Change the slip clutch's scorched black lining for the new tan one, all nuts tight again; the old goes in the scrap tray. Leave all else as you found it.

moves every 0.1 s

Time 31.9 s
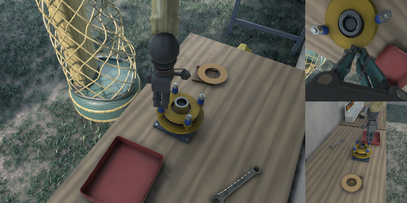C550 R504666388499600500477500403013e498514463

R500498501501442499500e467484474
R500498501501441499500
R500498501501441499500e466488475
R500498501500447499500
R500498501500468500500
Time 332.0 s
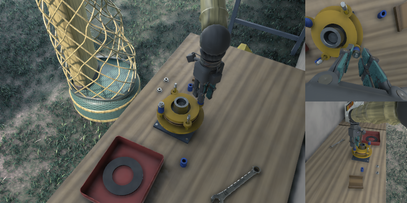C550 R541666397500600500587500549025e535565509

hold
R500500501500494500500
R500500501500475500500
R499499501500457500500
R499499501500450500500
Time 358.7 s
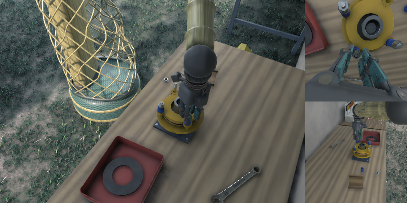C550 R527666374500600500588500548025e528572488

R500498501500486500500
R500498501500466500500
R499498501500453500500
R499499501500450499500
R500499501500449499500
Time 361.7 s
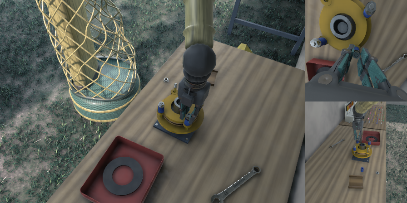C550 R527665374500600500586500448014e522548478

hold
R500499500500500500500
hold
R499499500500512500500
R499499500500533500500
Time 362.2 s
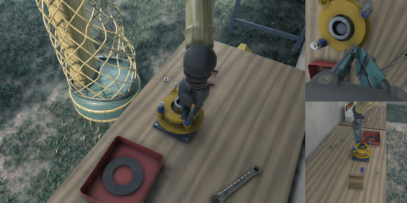C550 R527665374500600500582500443013e522549479

R500499500500548501500
R500499501500553501500
R500499501499554501500
R499499500499554501500
R499499500500554501500
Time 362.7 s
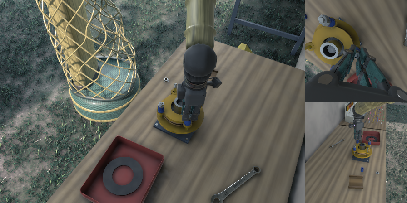C550 R527665374500600500492500400013e525555482

R499499500500553501500
R500499500500553501500
R500499501499554501500
R500499501499554501500
R500499500500553500500
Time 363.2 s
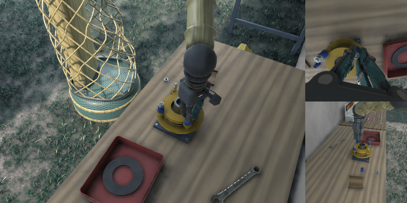C550 R527665374500600500412500452013e527561485

R499499500500552500500
R499499500500551501500
R500499500500551501500
R500499501500551501500
R500499501500551501500
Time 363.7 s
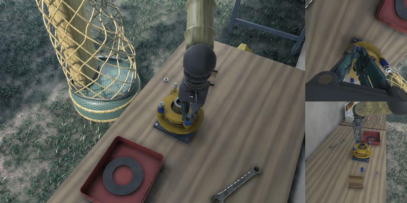C550 R527665374501600500410500544013e527565486

R500499501500551501500
R500499500500551501500
R500499500500551501500
R500499500500551501500
R500499500500551501500
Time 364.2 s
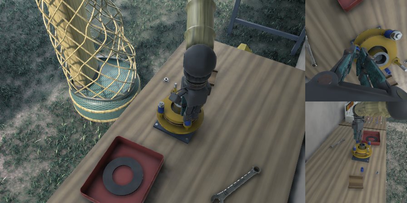C550 R527665374500600500483500599013e528568488

R500499501500551501500
R500499501500551501500
R500499501500551500500
R500499501500551500500
R500499501500551501500
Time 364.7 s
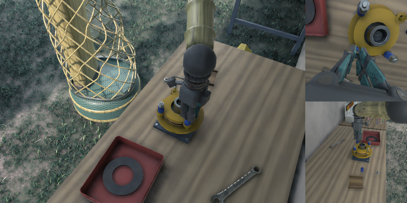C550 R527665374500600500570500571013e528571488

R500499501500541501500
R500499501500522500500
hold
hold
R500499501500500500512
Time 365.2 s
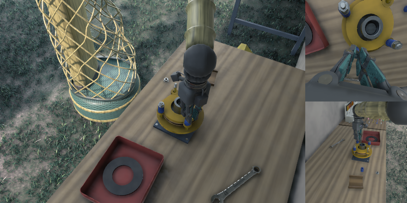C550 R527665374500600500588500548013e528572489

hold
hold
hold
R500500500500497500500
R500500500500481500500
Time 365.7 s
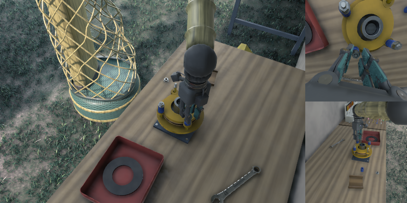C550 R527665374500600500587500550025e528572489

R499499500500461500500
R499499501500451500500
R499499501500450500500
R500499501500449499500
R500499500500449499500
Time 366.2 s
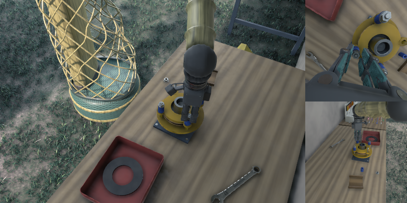C550 R527665374500600500521500598025e528570488

R500499500500449500500
R500499501500449500500
R500499501500449500500
R499499501499449499500
R499499501500449499500
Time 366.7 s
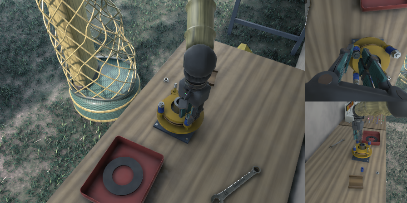C550 R527666374500600500433500574025e528567487

R500499501500449500500
R500499500500449500500
R500499501500449500500
R500499501500449500500
R500499501500449499500
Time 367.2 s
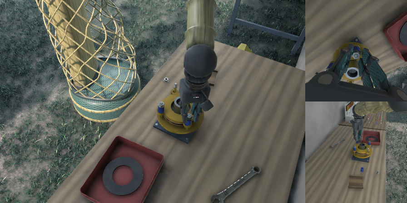C550 R527665374500600500402500479025e527563486

R500499500500449499500
R500499500500449500500
R499499501500449500500
R500499501500448500500
R500499501500447499500
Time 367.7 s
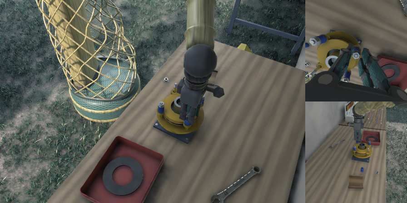C550 R527665374500600500461500408025e526559484

R500499501500446499500
R499499501500446500500
R500499500500447500500
R500499500500447500500
R499499501500446500500
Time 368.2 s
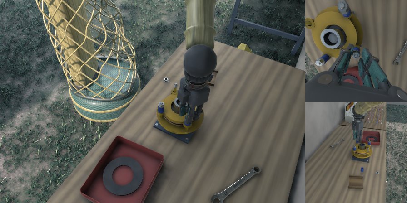C550 R527666374500600500556500417025e524553481

R500499501500447499475e496490495
R500499501500463499500
R500499501500484500500
hold
hold
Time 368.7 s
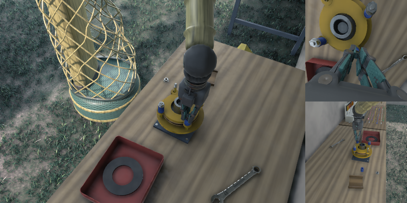C550 R527666374500600500586500449013e522550479

R500499500500516500500
R500499500500538500500
R500499500500550501500
R500499501500553501500
R500499501499554501500
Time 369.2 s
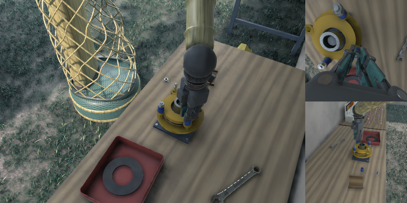C550 R527666374500600500528500404013e524555482

R500499500499554501500
R499499500500554500500
R499499500500553500500
R500499500500553501500
R500499500500552501500
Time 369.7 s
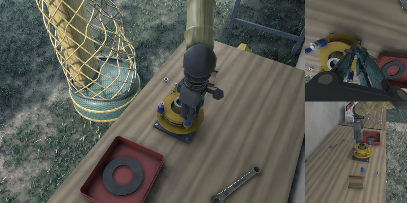C550 R527666374500600501435501424013e526560484

R500499501500552501500
R500499500499552501500
R499499500499551501500
R500499500500551501500
R500499500500551501500
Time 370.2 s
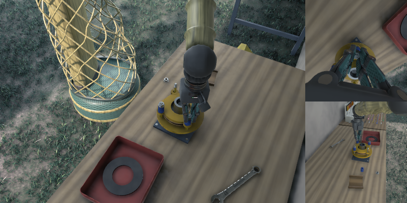C550 R527666374500600501400500500013e527565486

R500499500499551501500
R500499501499551500500
R500499501500551500500
R500499500500551501500
R500499500500551501500
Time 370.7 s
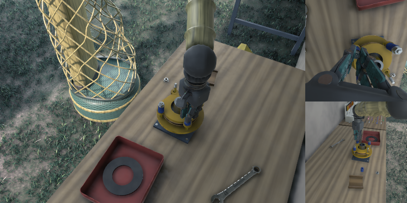C550 R527666374500600500449500586013e528568487

R500499501500551501500
R500499501500551500500
R500499501500551500500
R500499501500551501500
R500499500500551501500
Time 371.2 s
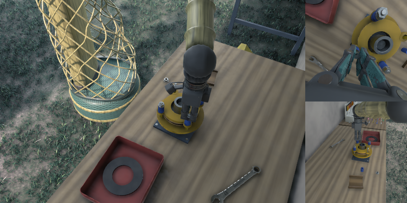C550 R527666374500600500540500592013e528570488

R500499501500551501500
R500499501500551500500
R500499501500540500500
R500499501500520500500
hold
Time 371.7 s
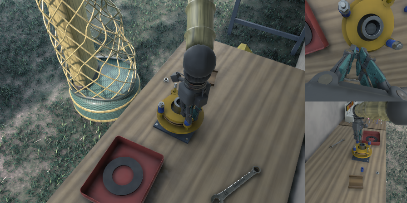C550 R527666374500600500587500549013e528572489

hold
R500499501500500500512
hold
hold
hold
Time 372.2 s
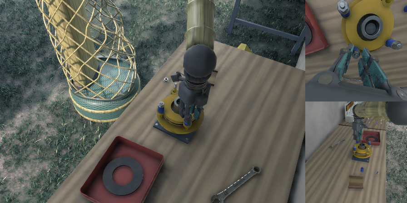C550 R527666374500600500587500548025e528572489

R500499500500496500500
R500499500500479500500
R499499501500460500500
R499499501500451500500
R500499501500449500500
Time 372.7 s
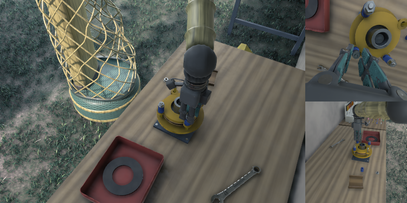C550 R527666374500600500546500589025e528571488

R500499500500449500500
R500499500500449499500
R499499500500449499500
R499499501500449500500
R500499501499449500500
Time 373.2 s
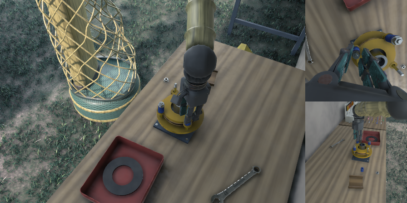C550 R527666374500600500455500589025e528568487

R500499501500449499500
R500499501500449500500
R500499500500449500500
R500499501500449500500
R500499501500449499500
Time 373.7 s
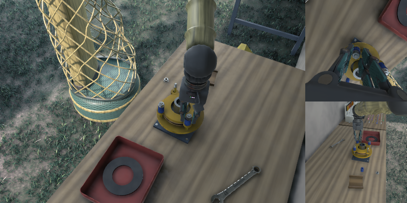C550 R527666374500600500403500524025e527565486

R500499501500449499500
R499499501500449500500
R499499501500449500500
R500499500500450500500
R500499500500449500500
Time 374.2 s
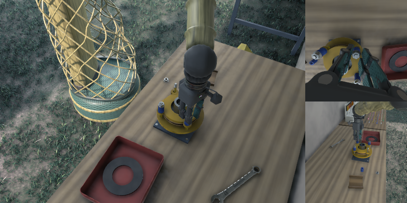C550 R527666374500600500430500429025e526561485

R500499501500447499500
R500499501500447499500
R499499500500447500500
R500499501500447500500e498494497
R500499501500446500500
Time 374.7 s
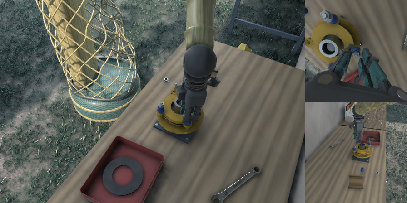C550 R527666374500600500521500402025e525557483

R500499501500447500500
R500499500500447499500
R500499501500448499475
R500499500500464500500
R500499501500485500500
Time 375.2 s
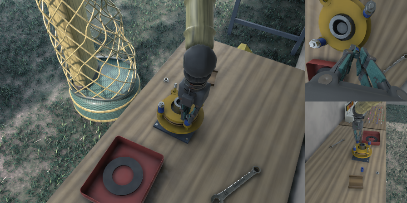C550 R527666374500600500585500447014e523551480

hold
R500499500500502500500
R500499500500518500500
R500500500500539501500
R500500500500551501500
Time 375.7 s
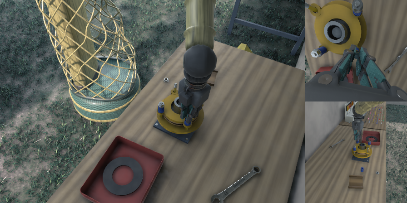C550 R527666374500600501562500421013e523553480

R500500501499554501500
R499500500499554501500
R499500500500554500500
R499500500500554500500
R500500500500554501500
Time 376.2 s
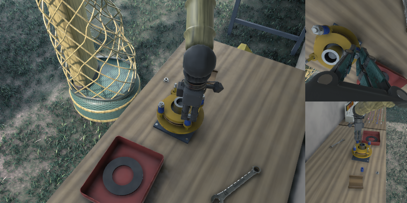C550 R527666374500600500468500405013e526559484

R500500500500554501500
R500500500500553501500
R500500500500552501500
R499500500500552501500
R499500500499552501500
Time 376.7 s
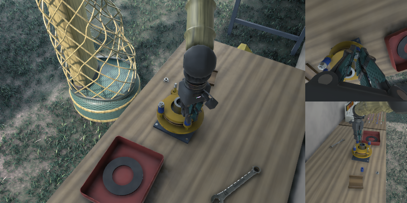C550 R527666374500600501404501473013e527564485

R500500500499552501500
R500500501500551501500
R500500501500551501500
R500500500500551501500
R500500500500551501500
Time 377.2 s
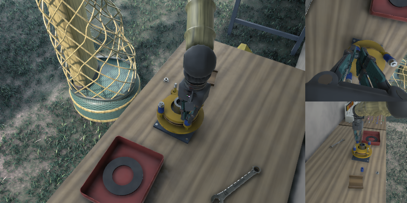C550 R527666374500600500422500563013e528567487

R500500500500551501500
R500500501500551501500
R500500501500551500500
R500499501500551500500
R500499500500551501500
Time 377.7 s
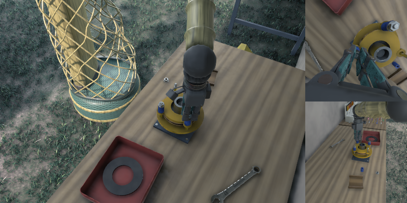C550 R527666374500600500506500600013e528570488

R500499500500551501500
R500499501500551500500
R500499501500551500500
R500499501500551500500
R500499501500538501500
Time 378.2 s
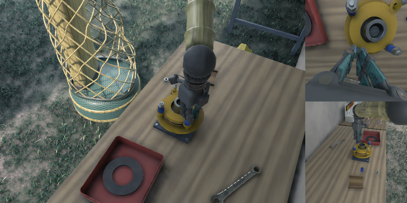C550 R527666374500600500583500555013e528572489

R500499501500517501500
R500499501500504500500
hold
R500499501500500500512
hold
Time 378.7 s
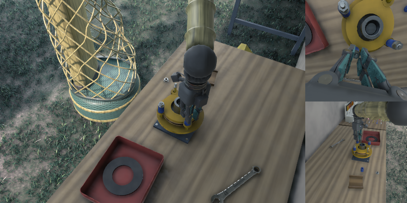C550 R527666374500600500587500549017e528572489

hold
hold
hold
R500500500500487500500
R500500500500466500500
R499499500500453500500
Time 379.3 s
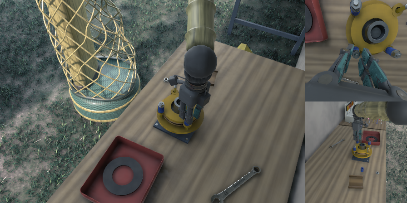C550 R527666374500600500574500567025e528572488

R499499501500450499500
R500499501500449499500
R500499501500449500500
R500498501499449500500
R500499500500449500500
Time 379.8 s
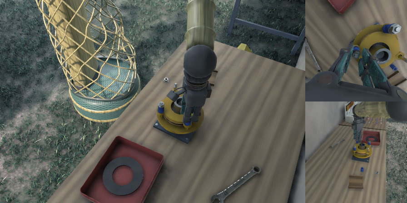C550 R527666374500600500480500598025e528569488

R500499500500449500500
R499500501500449499500
R499499501500449499500
R500499501500449500500
R501499501500449500500
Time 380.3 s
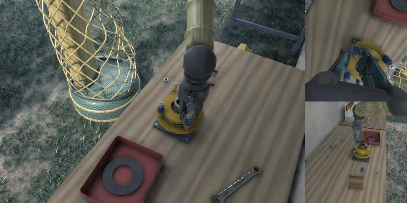C550 R527666374500600500413500549025e528567487

R500499501500449500500
R500499500500449500500
R499499501500449499500
R499499501500449499500e499495498
R500499501500450500500
